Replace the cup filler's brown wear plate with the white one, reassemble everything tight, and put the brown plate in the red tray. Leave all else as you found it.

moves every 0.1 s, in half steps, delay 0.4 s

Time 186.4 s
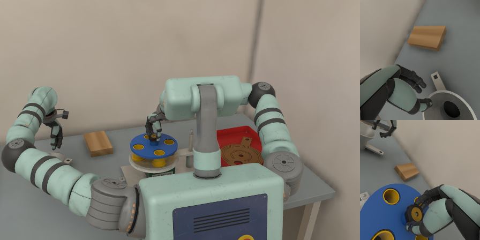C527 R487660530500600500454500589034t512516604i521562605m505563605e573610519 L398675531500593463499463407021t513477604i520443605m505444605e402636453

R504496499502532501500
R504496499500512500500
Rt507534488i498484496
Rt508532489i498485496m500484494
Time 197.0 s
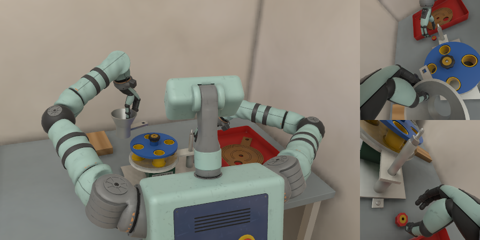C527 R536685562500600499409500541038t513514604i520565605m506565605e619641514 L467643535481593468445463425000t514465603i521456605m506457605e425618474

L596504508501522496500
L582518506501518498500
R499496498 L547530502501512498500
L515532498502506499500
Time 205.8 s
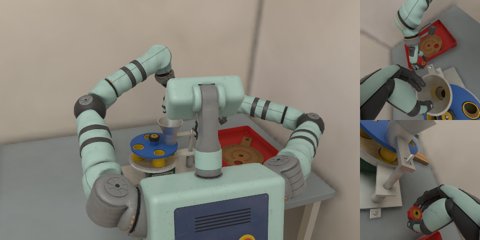C527 R533673559500600499411501545022t512521604i521557605m505556605e618636514 L498636533480596479432471432029t512482604i520440605m506440605e443614482

R460446446498506499500 L421494430510474495500t500503500i500498500m500498500
R474486463 L421492430510474495500t500506500i500495500m500495500
R490518484 L423494430509474497500t500502500i500498500m500498500
R501520496 L425494431509474497500t500506500i500494500m500494500
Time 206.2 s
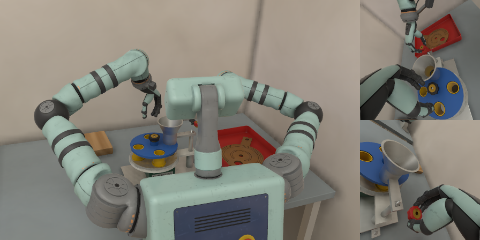C527 R526653549500600498413501550022t512521604i521557605m505556605e615626515 L482634519488598485446481418038t513486604i520435605m506435605e421613468

L425496431510474495500t500502500i500498500m500498500
L425496431510476495500t500506500i500494500m500494500
L428496434507476496500t500502500i500499500m500499500
L441496446505480497500t500505500i500495500m500495500
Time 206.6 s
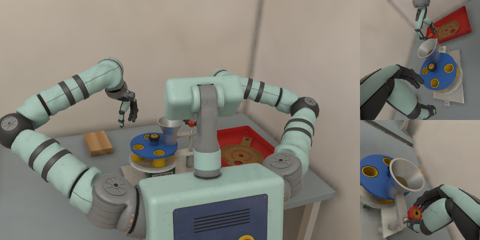C527 R521652543500600497414502551022t512521604i521557605m505556605e611622515 L464633504494599492462490408046t513490604i520431605m506431605e405613447

L459498462505486497500
Rt503518495m500493498 L481498481
L495496494
hold
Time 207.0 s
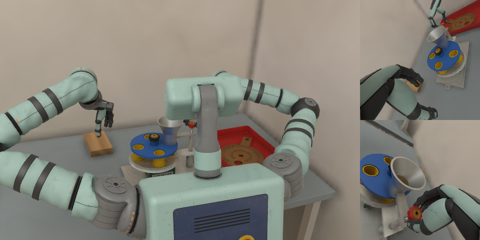C527 R521653543500600497414502551022t512521604i521557605m505556605e612623515 L449633490499600499480499402055t512495604i520427605m506427605e397615420

R501498498
hold
hold
R502496499
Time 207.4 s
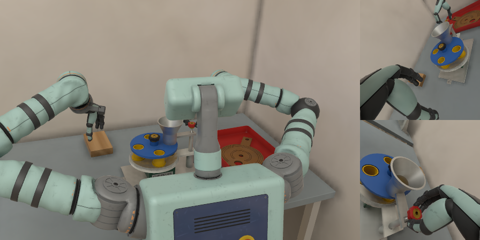C527 R521653543500600497414502551022t513521604i521557605m506556605e611623516 L445633487500600501484500401061t512498604i520424605m506424605e397615409

R504496499 L502498499
hold
hold
hold
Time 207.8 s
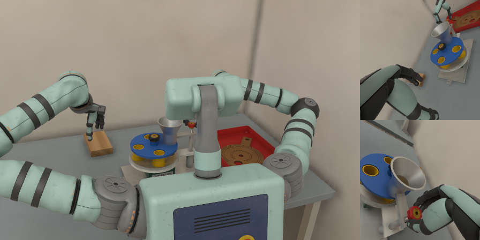C527 R521653543500600497414502551022t513521604i521557605m506556605e611623516 L445633487500600500484500401062t512498604i520424605m506423605e397615409

R501500496500502500500
R501502496504502501500 L502496499
R502504499
R502506499
R501506498
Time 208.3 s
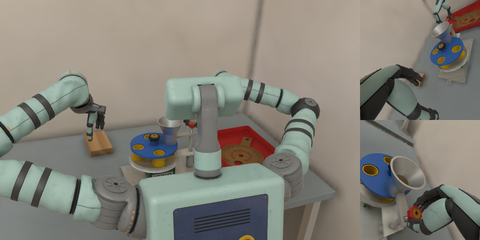C527 R521653543500600497414502551022t513521604i521557605m506556605e612623515 L445634487500600500484500401062t512498604i520424605m506423605e397615409

R501506498
R502506499
R502506499
R501506498e498500501
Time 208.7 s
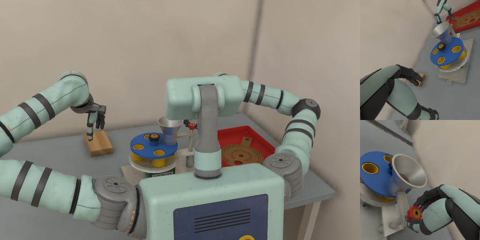C527 R521654543499600498415500552022t513521604i521557605m506556605e612624515 L445633487500600500484500401062t512498604i520424605m506423605e397615410

R501506498e498500501
R501504498e498500501
Re498500501
hold
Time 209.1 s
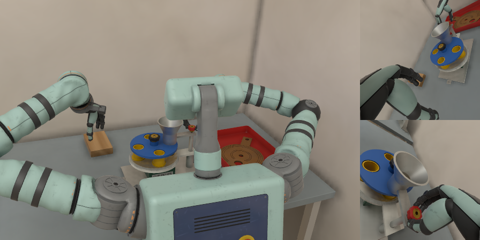C527 R521656543500600498415500552022t513521604i521557605m506556605e613625515 L445633487500600500484500401062t512498604i520424605m506423605e397615410

hold
R503498497498500501500t501510498i499495499m500496499
R508498494493500504500t500501500i500500501m500499500
R516498490489500507500t500499500i500501500m500501500
R521498486489500507500t500498500i500501500m500501500
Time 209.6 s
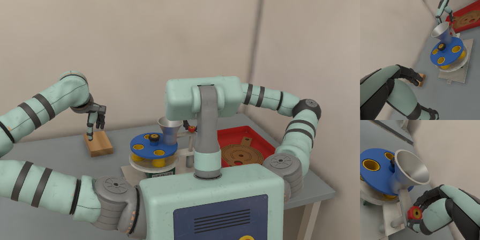C527 R521657543499600499415500552022t513521604i521557605m506556605e613624515 L445633487500600500484500401062t512498604i520424605m506423605e397615410

R527498481490500505500t500496500i500499499m500500499
R531496482492500506500t500496500i499497499m500497499
R533498493t500491500i498499499m500499498
R538498507t500487500i497502499m500501498
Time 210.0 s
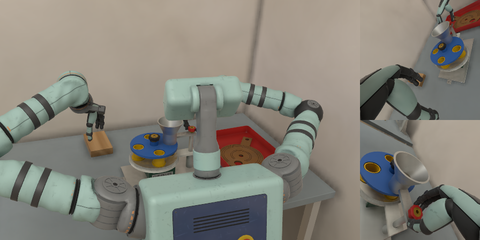C527 R523657542495600492415500552030t513521604i521564606m506563606e616625514 L445634487500600500484500401062t512498604i520424605m506423605e397615410

R539498510498500499500t500485500i496502499m500503498
R539498503i496497500m500505498
R529498494i498492501m500504500
R520496483t500498500i500490502
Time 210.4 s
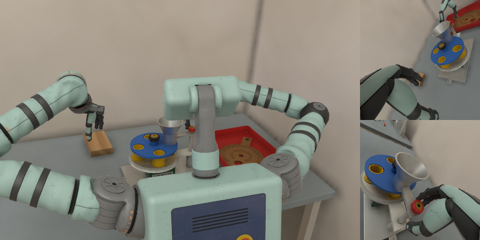C527 R526657542492599489415499552048t513515604i523577605m505574606e620625512 L444634487500600500484500401062t512498604i520424605m506423605e397615410

R508496473i500490501
R500498466i502492501
R488498463i503494501 L499498496
R480496464i504499501
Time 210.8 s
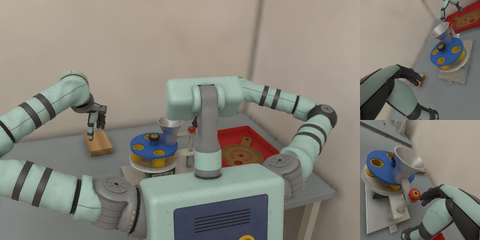C527 R533657542492599488415500553064t513502604i517582604m505577605e624626509 L446633487500600500484500401062t512498604i520424605m506423605e397615410

R473498471i502502500
R470500476i501504500m502506501
R468502488m502510501
R470504501i500503500m503513501
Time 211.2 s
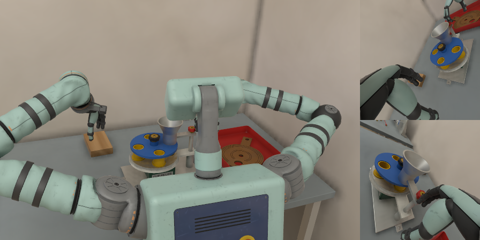C527 R533657536492599489415499553057t513502604i519572606m503571605e626624507 L446633487499600500484500401062t512498604i520424605m506423605e397615410

R478504516m502516501
R489502528m501516501
R503500532m499511500
R513498531
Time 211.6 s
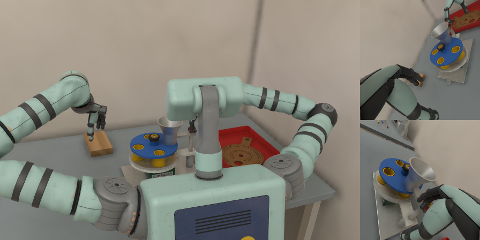C527 R528656532492599489415499553056t513502604i520575606m506567604e623624509 L445633486500600500484500401062t512498604i520424605m506423605e397615410

R521496525m497500500
R526496523m498494500
R530496518i498494500m499492500
R533496510i497490501
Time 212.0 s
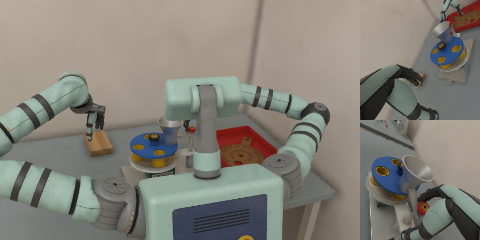C527 R526657538493599488415500552066t513502604i520577606m508585605e619625512 L445634487500600500484500401062t512498604i520424605m506423605e397615410

R529496494i498488501m500496500
R522496482i499487501
R511496472i501488501
R500496465i501491501
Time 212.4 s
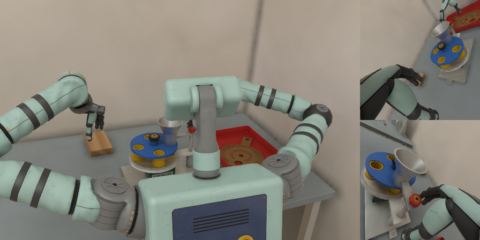C527 R530657543493599488415500552067t513502604i521585604m506579605e621626511 L445634487500600500484500401062t512498604i520424605m506423605e397615410

R488498463
R481498467i502502500
R475500471i502506500
R470500476m502505500
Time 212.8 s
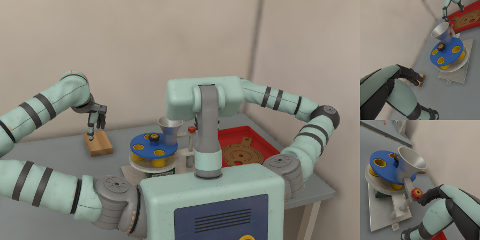C527 R534657540492599488415500553059t513502604i518572605m506577605e625626508 L446633487500600500484500401062t512498604i520424605m506423605e397615410

R466502488m502510501
R468504501m503513501
R479504514i500501500m503516501
R489504528m502516501
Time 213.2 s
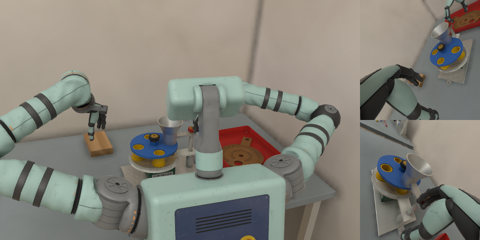C527 R531657534492599489416499554056t513502604i520574605m503567604e625625507 L446633487499600500484500401062t512498604i520424605m506423605e397615410

R502502534m500512500
R512498531500500500500m499506500
R512496516m498500500
Rm498494500
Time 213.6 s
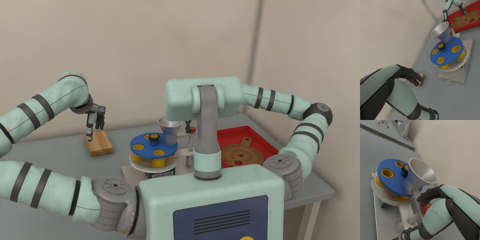C527 R525657534492599488415500552061t513502604i520576605m508577605e621625511 L445634487500600500484500401062t512498604i520424605m506423605e397615410

Ri498497500m498492500
Ri497496500m498492500
R506496502m499492500
R516496509i497496500m499492500
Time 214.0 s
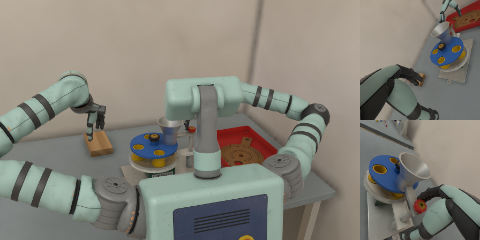C527 R526658540493599488414500552067t513502604i522579605m507585605e619626512 L445633487500600500484500401062t512498604i520424605m506423605e397615410

R526496516i497495500m500492500
R531496514m500492500
R532496506i498489502m500496500
R529496494i500487502m500502500
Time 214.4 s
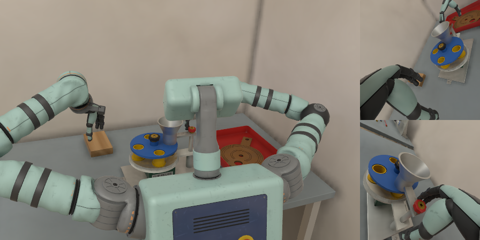C527 R526658540493599488414500552065t513502604i521579605m505581605e619626512 L445634487500600500484500401062t512498604i520424605m506423605e397615410

R522498484i500487502
R510498474m500503500
R499498468m500502500
R491498468i502503500
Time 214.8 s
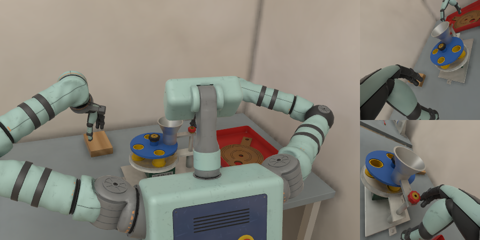C527 R533658543492599488415500552061t513502604i517579605m505573605e624627509 L445634487500600500484500401062t512498604i520424605m506423605e397615410

R485498468i502506499
R478498470i502506499
R469500472m505503500
R465502483
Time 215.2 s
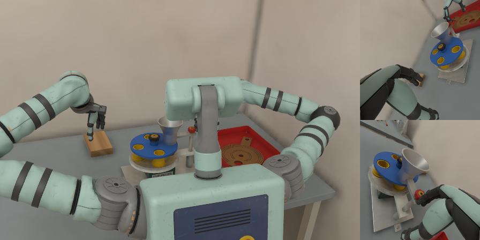C527 R534658538492599488415500552058t513502604i518570606m504576605e626626507 L445633487500600500484500401062t512498604i520424605m506423605e397615410

R466502494m504512501
R471504493m503514501
R478502489m501513501
R484498499m499502500
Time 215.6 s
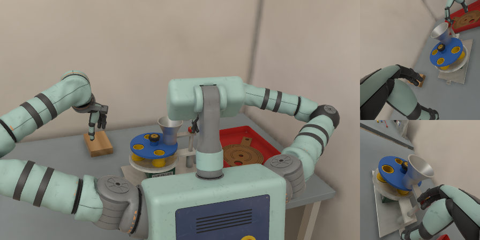C527 R530657533492599489415499553057t513502604i520576605m504567604e624625508 L446633487499600500484500401062t512498604i520424605m506423605e397615410

R486494517m498497500
R487496536507500496500m498495500e474498515
R490498547513500491500t500503500i500497500m499498500
R494498540516500490500t500509500i500491500m500494500
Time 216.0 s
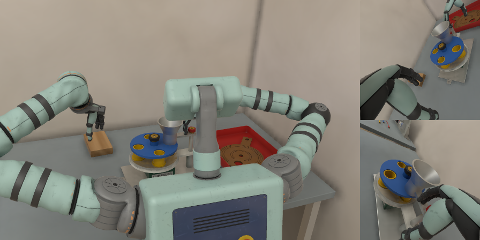C527 R524658532493599488415500552064t513502604i520576605m508581605e620625511 L445634487500600500484500401062t512498604i520424605m506423605e397615410

R496498526515496492500t500511500i500493500m500489500
R499496510511478497500t500505500i500495500m500489500
R502496501504456499500t500504500i500496500m500495500
R502496499502446501500t500501500i500499500
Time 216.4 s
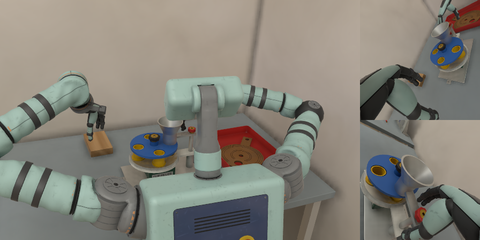C527 R521658540497600494415501552060t513503604i520575605m505577605e615625514 L445633487500600500484500401062t512498604i520424605m506423605e397615410

R502498499501448502500t500507499i500496500m500498499
R502498499500468500500t500499500i500499500m500499500
Rt500506499i500496499m500495499
Rt500499500i500499500m500499500
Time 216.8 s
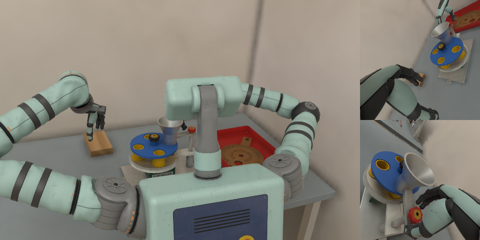C527 R521658543500600500405500532043t513511604i520567605m506567605e613627516 L445633487500600500484500401062t512498604i520424605m506423605e397615410

hold
R501498498t500501501i500499501m500498501
Rt500507500i500493500m500492500
Rt500503500i500497500m500497500
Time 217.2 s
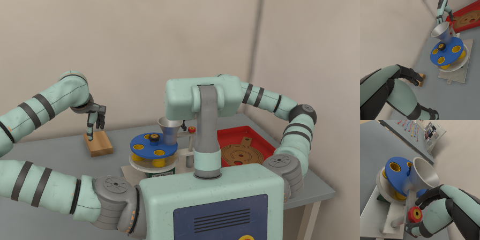C527 R521658543500600500401500513036t513515604i520564605m506564605e611630517 L445634487500600500484500401062t512498604i520424605m506423605e397615410

Rt501514497i500493499m500494498
Rt500501500i500498500m500498500
Rt500498500i500496500m500496500
Rt500508498i500496499m500497499
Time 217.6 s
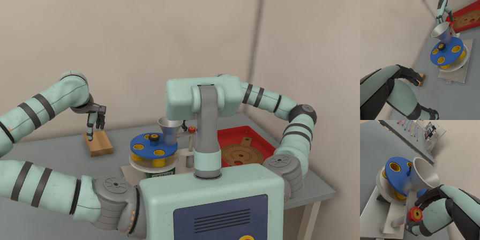C527 R521658543500600500401500513030t513518604i520561605m506560605e611630517 L445634487500600500484500401062t512498604i520424605m506423605e397615410

Rt503528490i498487496m499488495
Rt504535485i498484494m499485493
Rt504536484i498483494m499484493
R501496498500504500500t504536482i498482493m500483492
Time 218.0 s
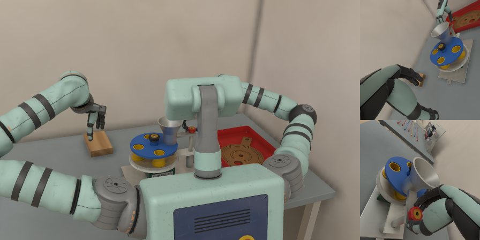C527 R521658543500600500401500513026t513519604i520558605m506558605e611630517 L445633487500600500484500401062t512498604i520424605m506423605e397615410

R501496498500522500500t505539480i497479492m500480491
R501496498500540500500
R501496498500548500500i496480493
R501496496500550500500t507537482i496483494m495482492
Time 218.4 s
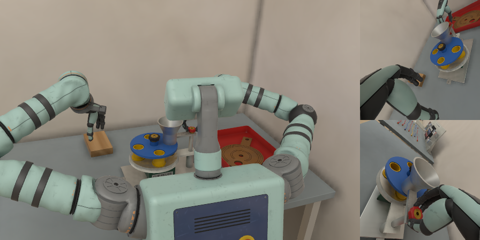C527 R521658543500600500401500513021t513522604i520556605m505557604e611630517 L445633487500600500484500401062t512498604i520424605m506423605e397615410

R501496498500552500500t508532486i496486495m494484494
R502496499500552500500t509526490i496489496m495487495
R502498499500550500500t508523492i497491497m498489496
R501498498500550500500t506520493i498491497m500490496
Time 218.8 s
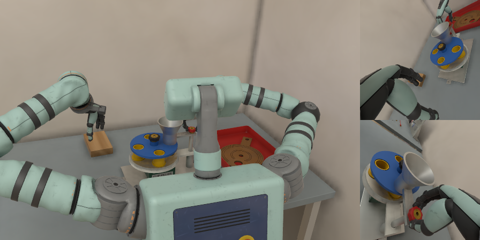C527 R521658543500600500409500542021t509522604i522554605m510557604e613627516 L445634487500600500484500401062t512498604i520424605m506423605e397615410

R501496498500552500500t503521493
R501496498500552500500t503524492i498488496m500489496
R501498498500552500500t503528489i498485495m500487495
R501498498500550500500t503530488i498484495m500486494
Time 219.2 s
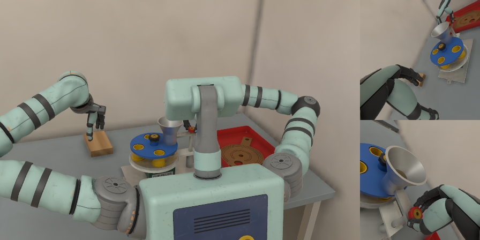C527 R521658543500600500432500573022t514522604i520556605m504556605e612621515 L445634487500600500484500401062t512498604i520424605m506423605e397615410

R501496498500550500500t503530487
R501496498500552500500t503530487
R501496498500552500500
R501498498500552500500t503529488i497486495
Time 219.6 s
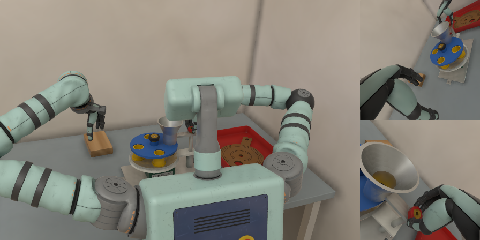C527 R521658543500600500465500594021t515522604i520556605m504556605e606616516 L445634487500600500484500401062t512498604i520424605m506423605e397615410

R501496498500550500500t503528489m500487495
R501496498500548500500t503527490i497487496m500488495
R501496498500530500500t503526490
Rt503525491i498488496
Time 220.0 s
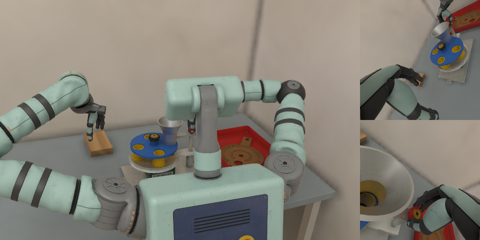C527 R521658543500600500503500600021t514522604i521556605m505556605e597609516 L445634487500600500484500401062t512498604i520424605m506423605e397615410

Rt504524491m500488495
Rt504523492
R503498497t503518495i499491498m499491497
Rt501506499i499497499m499497499
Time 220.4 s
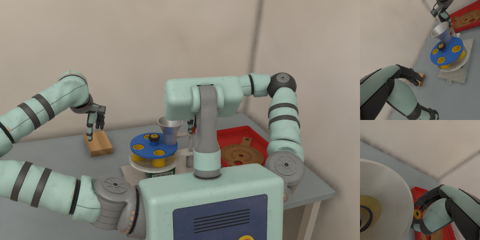C527 R521658543500600500530500595022t512522604i520556605m505557605e588602514 L445634487500600500484500401062t512498604i520424605m506423605e397615410

Rt499500500i500501500m500501500
Rt500499500i499501500
Rt500498500i500502500m500502500
Rt500498500i500502500m500502500
R502498499499494502500t500494500i500505500m500505500
R502498499499462502500t500493500i500508500m500507500
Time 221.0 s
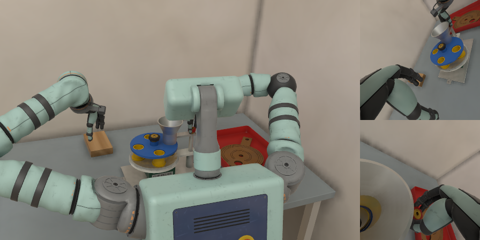C527 R521658543500600500530500596025t512520604i520558605m505558605e588602514 L445634487500600500484500401062t512498604i520424605m506423605e397615410

R502496499500428500500t500495500i500505500m500505500
R504496499500412500500m500502500
R504498499500408500500
R502498499500408500500t501500500
R502498499499406502500
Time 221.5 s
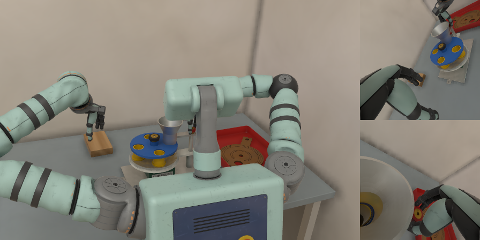C527 R521658543499600500518500598035t512516604i520563605m505563605e592605515 L445634487500600500484500401062t512498604i520424605m506423605e397615410

R501496498499406502500
R502496501501408502500
R502498501499408502500
R501498498499414502500
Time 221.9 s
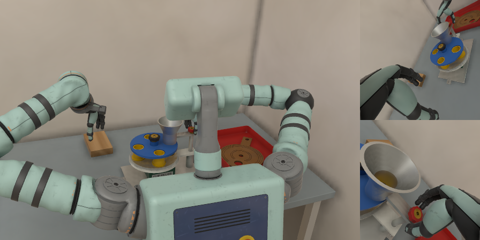C527 R521658543501600499444501583039t512513604i520565605m505565605e610620515 L445633487500600500484500401062t512498604i520424605m506423605e397615410

R501496498501446502500
hold
hold
R501498496500500500500t500503500i500497500m500497500
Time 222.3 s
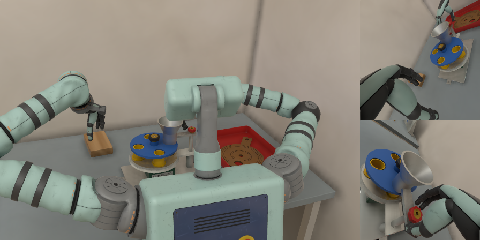C527 R521658543500600500407500536039t513513604i520565605m505565605e613627516 L445633487500600500484500401062t512498604i520424605m506423605e397615410

Rt500508500i500491500m500491500
Rt500505500i499497500m500497500
Rt501521495i499490498m500490497
Rt500502500i500496500m500496500
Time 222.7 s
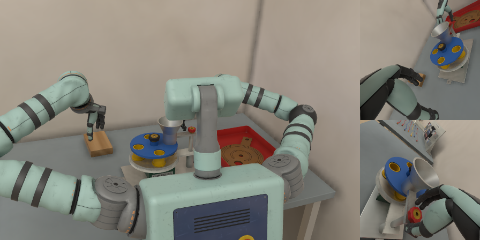C527 R521658543499600500401499513039t513513604i520565605m505565605e612630517 L445634487500600500484500401062t512498604i520424605m506423605e397615410

Rt500498500i500496500m500496500
Rt501513497i499494499m500494498
Rt503533486i498485495m499485493
Rt507547472i497478490m499478488
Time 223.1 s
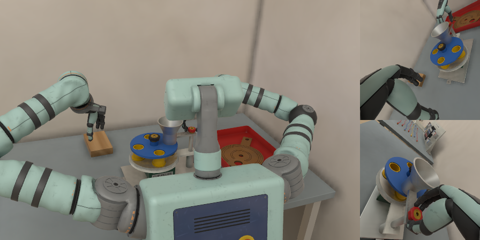C527 R521658543499600500401499513026t513520604i520559605m505559605e612630517 L445634487500600500484500401062t512498604i520424605m506423605e397615410

Rm499479489
R500496500500502500500t506544473i497477490m501478489
R500496500500520500500t505541477i497478491m505482492
R498496499501538498500t503538480i498479492m505485493
